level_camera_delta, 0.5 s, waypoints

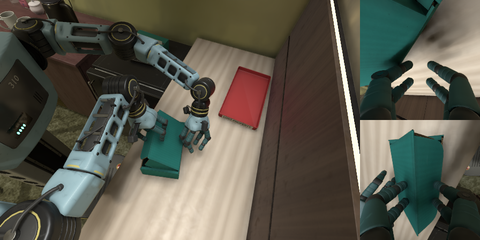R -65 536 284, 28 96 -3, -95 28 13, 45, tips 19 -30 131, 19 31 131, -19 31 131, -19 -30 131. L 78 607 274, -6 87 -50, 88 28 38, 25, tips 19 21 131, 19 -21 131, -19 -20 131, -19 20 131. Base. Camera 1534, 4 84 54, 100 -4 0

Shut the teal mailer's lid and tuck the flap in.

R494531501500500503481t500505499i500490498m500491498r500508499 L500500500500500500501t500501500i500499500m500500500r500500500
